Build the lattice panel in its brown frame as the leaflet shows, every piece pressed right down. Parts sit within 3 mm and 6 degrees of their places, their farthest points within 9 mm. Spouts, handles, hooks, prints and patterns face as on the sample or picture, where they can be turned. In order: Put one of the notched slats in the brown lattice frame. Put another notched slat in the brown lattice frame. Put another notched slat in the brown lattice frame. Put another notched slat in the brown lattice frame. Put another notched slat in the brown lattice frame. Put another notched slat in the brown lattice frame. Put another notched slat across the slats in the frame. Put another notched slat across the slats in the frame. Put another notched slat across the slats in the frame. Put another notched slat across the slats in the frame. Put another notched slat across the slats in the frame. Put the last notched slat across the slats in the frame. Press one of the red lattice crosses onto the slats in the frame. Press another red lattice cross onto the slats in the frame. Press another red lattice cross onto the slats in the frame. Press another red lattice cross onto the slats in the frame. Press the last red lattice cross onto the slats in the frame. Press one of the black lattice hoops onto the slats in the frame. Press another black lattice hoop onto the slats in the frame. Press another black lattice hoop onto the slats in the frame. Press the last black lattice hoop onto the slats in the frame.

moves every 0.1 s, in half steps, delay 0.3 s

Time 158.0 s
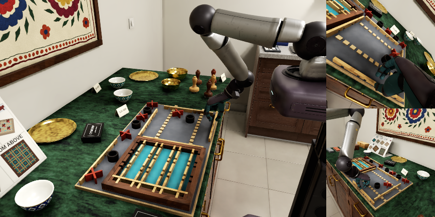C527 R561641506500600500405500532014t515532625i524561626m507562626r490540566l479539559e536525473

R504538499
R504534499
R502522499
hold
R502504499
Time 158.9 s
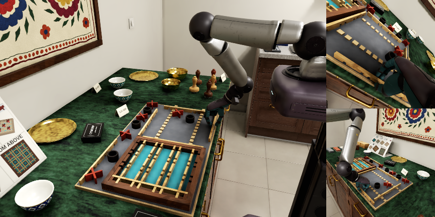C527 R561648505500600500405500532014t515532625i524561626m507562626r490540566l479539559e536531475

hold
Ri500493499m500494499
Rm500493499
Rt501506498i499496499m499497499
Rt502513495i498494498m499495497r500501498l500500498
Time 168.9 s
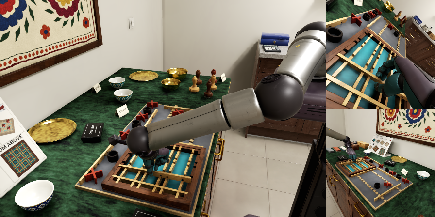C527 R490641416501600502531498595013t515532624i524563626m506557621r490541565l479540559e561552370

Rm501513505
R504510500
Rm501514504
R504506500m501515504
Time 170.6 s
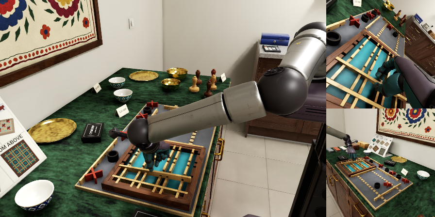C527 R491637417500600500532500595013t515532624i524561625m506561625r490541566l478540560e562547369

hold
hold
hold
R503500503
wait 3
R503512501
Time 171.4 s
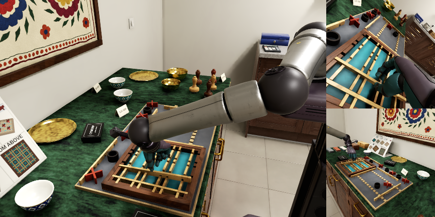C527 R491637417500600499532501595013t515532624i524561625m506561625r490541566l478539560e562547368

R501524502
R501530502
R501526502
R503518501
hold
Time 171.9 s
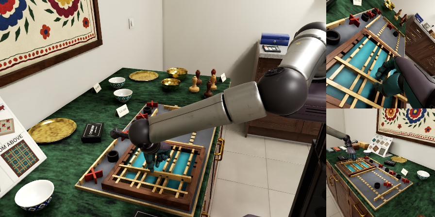C527 R491639417500600499532501595013t515532624i524561625m506561625r490541566l478540560e562548369

hold
hold
Rt500505500i500495500m500495500
hold
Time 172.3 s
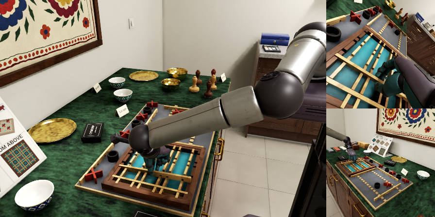C527 R491643417500600499532501595013t515532624i524561625m506561625r490541566l478540560e561550370

Ri500494500m500495500
Rt500504500i499497500m501500500
Rt500504499i499497499m500498499
Rt501510496i498495497m500495497r500500498l501500498
Rt501516494i498491496m499492496r500500497
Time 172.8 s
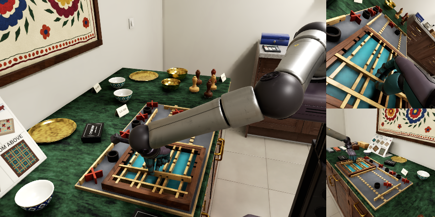C527 R491643417500600499532501595006t515536625i524557626m506557626r490541566l478539560e561550370

Rt501516494m499492496l501500497
Rr500500497
Rr500500497l501500498
Rl500500498
Rr500500497l500500498
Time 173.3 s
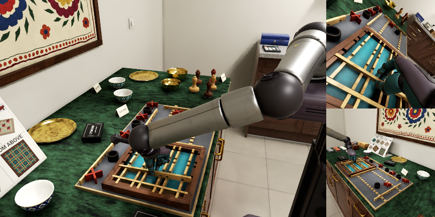C527 R491643417500600499532501595003t515538624i524556625m506556625r490541563l479540558e561550370

hold
Rr500501497l500501498
hold
hold
Rr500500498l501499502
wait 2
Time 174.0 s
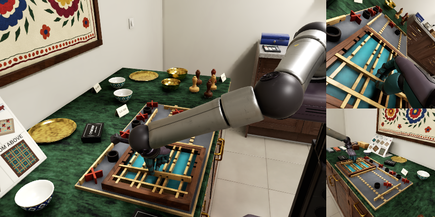C527 R491643417500600499532501595003t515538624i524556625m506556625r490541558l478541553e561550370

Rl501499501
Rl501499501
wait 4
R503490501502500499500
R503484501
R505480502504500500500
R508480505507500502500
R508482505
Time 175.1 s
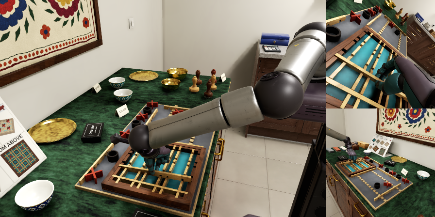C527 R491642417500600500532500595003t515538624i524556625m506556625r490541557l479538555e561550370

Rl500499502e509506495
hold
hold
Rl501499501
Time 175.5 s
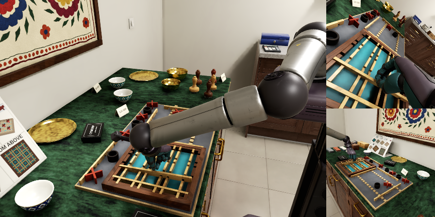C527 R492639418499600503532497595000t515545622i523553624m506552623r490541557l479538555e562549369

hold
Rt500488502i501508501m501509502r500499509l500502502
hold
hold
Rt500495501m500503501
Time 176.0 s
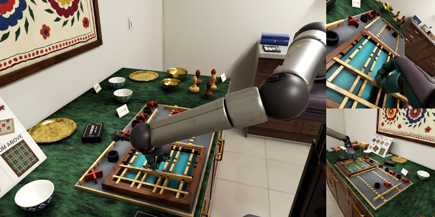C527 R492640418499600503532497595000t515545622i523553624m506552623r490541557l479537558e563550368

hold
R503494501
R509490495
R520484486498498501500r500500501
R536486472496498500500
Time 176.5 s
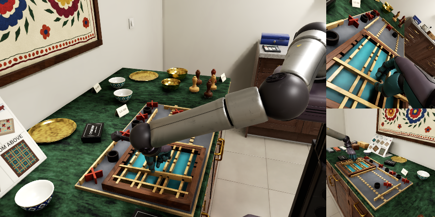C527 R492640418499600503532497595012t515533624i524560625m507561625r490540565l479539559e563550368

R548492463
R546504464496500500500
R532518477
R516528492497500499500
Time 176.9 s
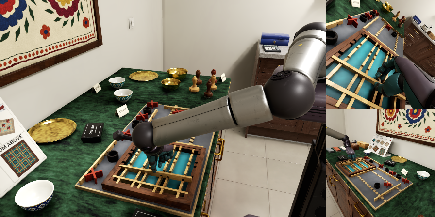C527 R494638416499600502531498595013t515533624i524561625m506561625r490540566l479539559e565548366

R506532500
R503528501
hold
hold
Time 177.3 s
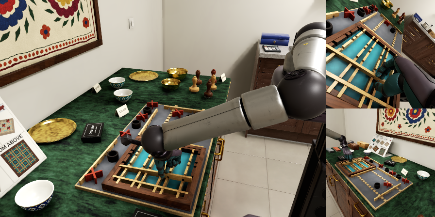C527 R500639411500600501531500595013t515533624i524561625m506561625r490540566l479539559e570547363

R502506499i500502501
hold
hold
R502518499
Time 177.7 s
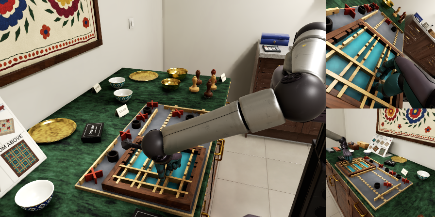C527 R500643411500600500531500595012t515533624i524560625m506561625r490540566l479539559e569549364

R502528499i500503501e496524506
R502530499m500501501e500524506
hold
R503528497i501505502m500503502
Ri501506503
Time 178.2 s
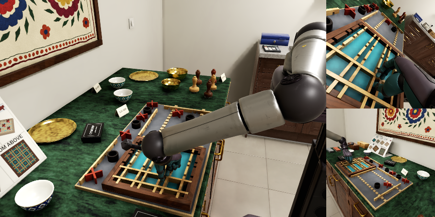C527 R500643411500600501531499595012t515533624i523559624m506560624r490540566l479539559e569550364

Ri501507503m500504503
Rm501505503
Ri502508503
Ri502509503m501506503
R504510499
R504478505i502510503m500506503
R511456530i502510503m500506503
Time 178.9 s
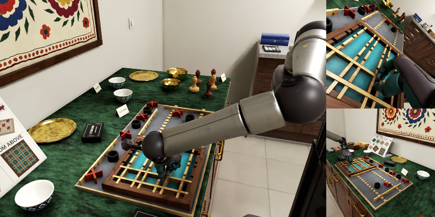C527 R500643412500600502531498595011t515533624i523558624m506559624r490540566l479539559e569551364

R520448571
R529458607i499496499m500498499e492470501
R535478628i499493498m500496498e484482508
R538490637e474494516
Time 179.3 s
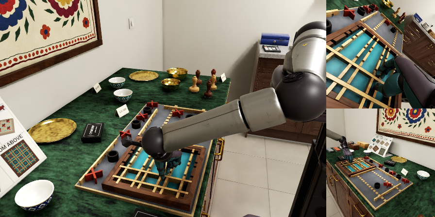C527 R500641412500600501531499595018t515533624i525567627m507564627r490540566l479539559e570548363

R539496639e462492525
R539498641e456498531
R539500641
R539500641
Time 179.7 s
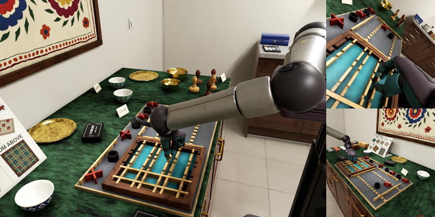C527 R506636434500600500531500595014t515533624i524562626m506562625r490540566l479539559e567544365

R539498641
R539498641501502502500e433496566
R539498639e433498572
R539498639e432496581
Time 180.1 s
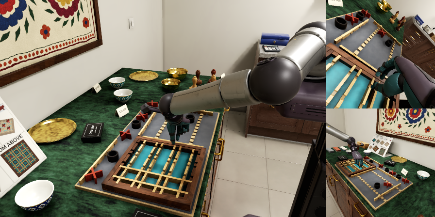C527 R511636455500600500531500595014t515533624i524561626m506561625r490540566l479539559e558543371

R539498641e432496592
R539498641
R539500641
R539500641
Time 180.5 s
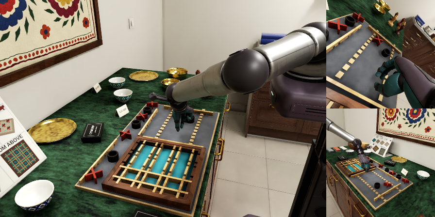C527 R518636481500600499532501595014t515533624i524561626m506561625r490540566l479539559e547541383

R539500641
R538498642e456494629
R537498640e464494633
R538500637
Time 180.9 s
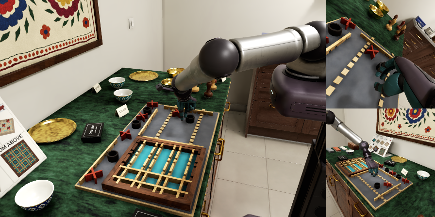C527 R524636505500600499532501595014t515533624i524561626m506561625r490540566l479539559e535539402

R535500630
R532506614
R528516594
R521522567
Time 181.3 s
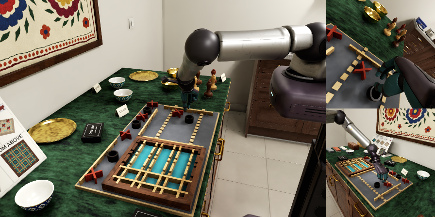C527 R530636529500600499532501595014t515533624i524561626m506561625r490540566l479539559e528537424

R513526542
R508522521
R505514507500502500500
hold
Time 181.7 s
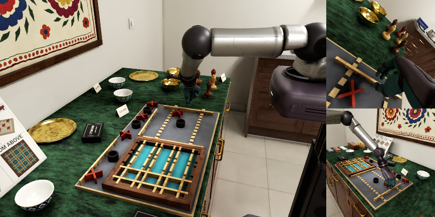C527 R534639544500600499532501595014t515533624i524561626m506561625r490540566l479539559e528538442

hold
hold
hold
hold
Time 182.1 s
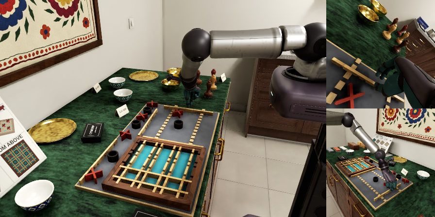C527 R534641546500600499533501595014t515533624i524561626m506561625r490540566l479539559e528540445

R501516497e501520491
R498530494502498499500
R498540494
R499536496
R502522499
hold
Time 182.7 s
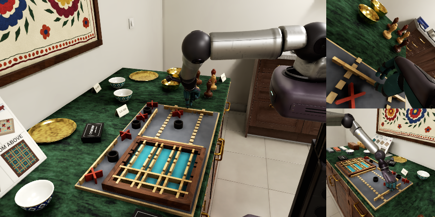C527 R534643545500600500532500595014t515533624i524561626m506561625r490540566l479539559e528543444

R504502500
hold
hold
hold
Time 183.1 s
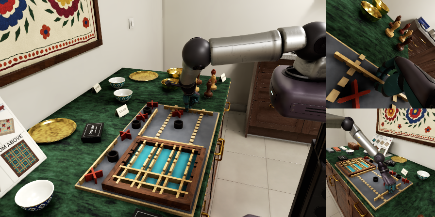C527 R534648545500600500532500595014t515533624i524561626m506561625r490540566l479539559e528547444

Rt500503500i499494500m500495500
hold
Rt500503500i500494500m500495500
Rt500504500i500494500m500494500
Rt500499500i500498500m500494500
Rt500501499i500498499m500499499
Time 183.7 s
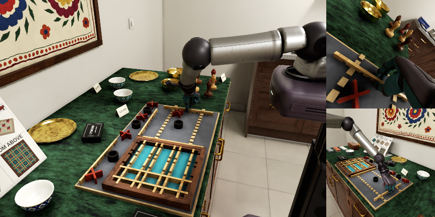C527 R534648545500600500532500595008t515535624i524557626m507558626r490540566l479539559e528547444

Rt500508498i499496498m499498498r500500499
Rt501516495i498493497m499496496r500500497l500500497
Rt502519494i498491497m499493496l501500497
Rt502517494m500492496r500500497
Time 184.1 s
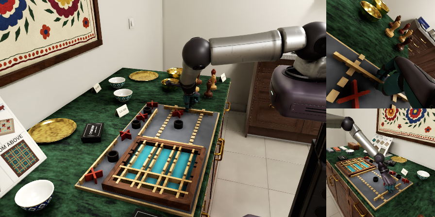C527 R534648545500600500532500595006t515534625i524555626m507554626r490540566l479539559e528547444

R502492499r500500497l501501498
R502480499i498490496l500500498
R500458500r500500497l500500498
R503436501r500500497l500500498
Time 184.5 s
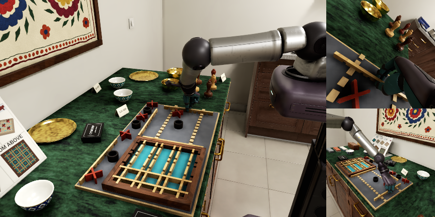C527 R534648545500600500532500595003t515537624i524554626m506555625r491540564l479539557e528547444

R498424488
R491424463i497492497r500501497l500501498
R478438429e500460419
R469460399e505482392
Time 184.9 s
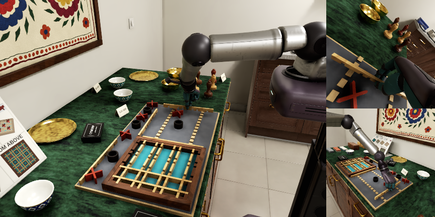C527 R534643545500600500532500595003t515536624i525554626m507555625r491540560l479540554e528542443

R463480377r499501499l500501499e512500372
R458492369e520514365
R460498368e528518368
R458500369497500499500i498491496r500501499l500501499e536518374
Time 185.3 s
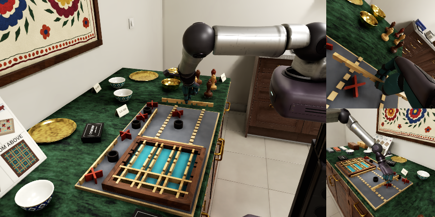C527 R531632535500600500532500595003t515536624i524554626m507555625r491541557l479541552e528534432

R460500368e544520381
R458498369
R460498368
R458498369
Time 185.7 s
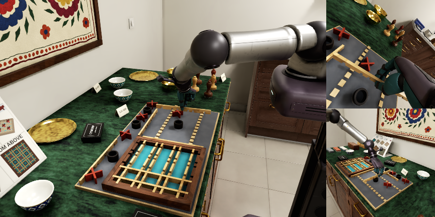C527 R523631513500600500532500595003t515536624i524554626m507555625r490541557l478542551e532536410

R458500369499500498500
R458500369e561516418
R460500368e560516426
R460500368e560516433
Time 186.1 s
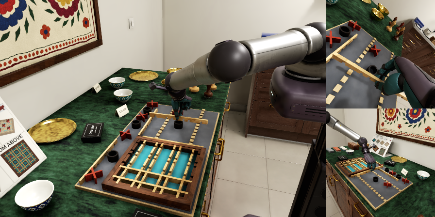C527 R516631490501600500532500595003t515536624i524554625m507555625r490542556l478542551e541539391

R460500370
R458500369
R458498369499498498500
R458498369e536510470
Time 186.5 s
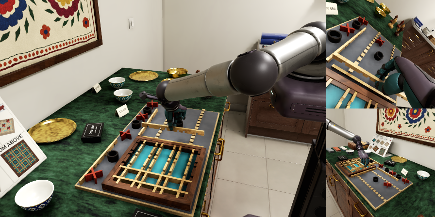C527 R508631468501600500532500595003t515536624i524554625m507555625r490542556l478542551e551541378

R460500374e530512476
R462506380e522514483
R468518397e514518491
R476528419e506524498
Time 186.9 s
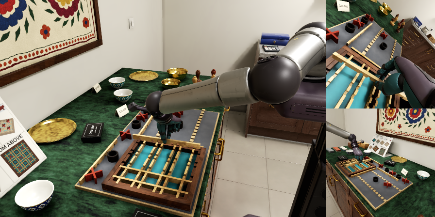C527 R501631446502600500531499595003t515536624i524554625m507555625r490542556l478542551e559542370

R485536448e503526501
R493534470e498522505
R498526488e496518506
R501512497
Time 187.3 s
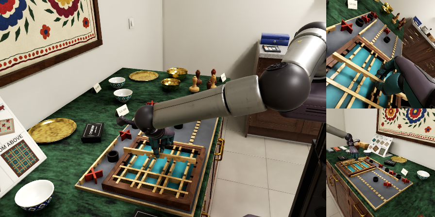C527 R495633427502600500531499595003t515536624i524554625m507555625r490542556l478542551e562545368

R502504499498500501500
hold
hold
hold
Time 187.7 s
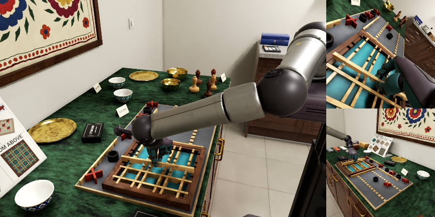C527 R494638423502600500531499595003t515536624i524554625m507555625r490542556l478542551e562548369

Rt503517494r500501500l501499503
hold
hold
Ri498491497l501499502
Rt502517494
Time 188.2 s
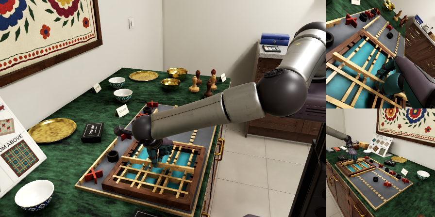C527 R494639423502600499531500595003t515536624i524554625m507555625r490542556l478542552e562548369

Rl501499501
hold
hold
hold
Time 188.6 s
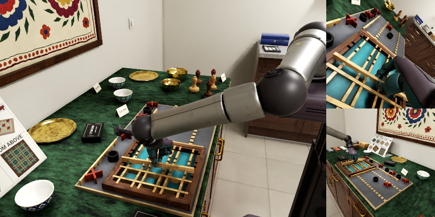C527 R494639423502600499531500595003t516536624i524554626m507555625r490543556l479540554e562548369

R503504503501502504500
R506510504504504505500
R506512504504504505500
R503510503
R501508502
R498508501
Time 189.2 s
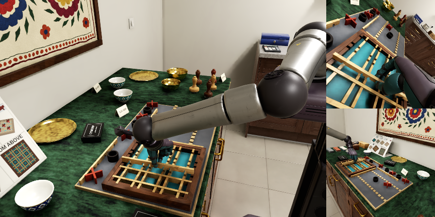C527 R494640424501600501532499595003t516536624i524554626m507555625r490543556l479540554e562549369

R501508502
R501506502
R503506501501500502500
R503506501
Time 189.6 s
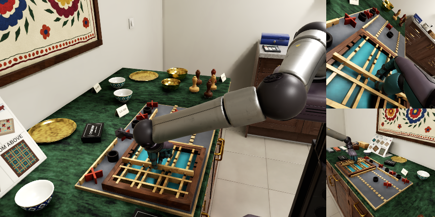C527 R494641424500600501533499594003t516536624i524554626m507555625r490543556l479540554e562551369

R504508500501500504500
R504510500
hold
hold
